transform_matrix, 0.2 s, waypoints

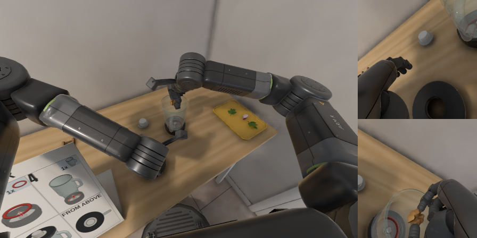R 480 -65 164, 0 1 -100, 99 17 0, 12, tips 17 27 107, 18 64 108, 6 45 64, -10 42 57, -22 41 52. L 309 59 81, 0 0 -100, -91 -42 0, 96, tips 15 28 113, 21 -122 114, 4 -122 115, -13 -122 111, -28 -117 92. Base. Head -10 49. Camera 73 -14 542, 64 -11 -76, -17 -99 0
right matrix: -0.170 0.985 -0.001 0.480 0.985 0.170 0.006 -0.065 0.006 0.000 -1.000 0.164; gripper: 0.012; thumb: 0.017 0.027 0.107; index: 0.018 0.064 0.108; middle: 0.006 0.045 0.064; ring: -0.010 0.042 0.057; little: -0.022 0.041 0.052
left matrix: 0.423 -0.906 0.003 0.309 -0.906 -0.423 0.000 0.059 0.001 -0.002 -1.000 0.081; gripper: 0.096; thumb: 0.015 0.028 0.113; index: 0.021 -0.122 0.114; middle: 0.004 -0.122 0.115; ring: -0.013 -0.122 0.111; little: -0.028 -0.117 0.092
base: 0.000 0.000 0.000
head: -0.170 0.850

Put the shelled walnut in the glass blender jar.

right matrix: -0.170 0.985 -0.001 0.481 0.985 0.170 0.006 -0.065 0.006 0.000 -1.000 0.164; gripper: 0.011; thumb: 0.016 0.027 0.106; index: 0.018 0.063 0.108; little: -0.021 0.041 0.053
left matrix: 0.423 -0.906 0.003 0.309 -0.906 -0.423 0.001 0.059 0.001 -0.003 -1.000 0.081; gripper: 0.095; thumb: 0.015 0.029 0.113; ring: -0.012 -0.121 0.112; little: -0.028 -0.118 0.092
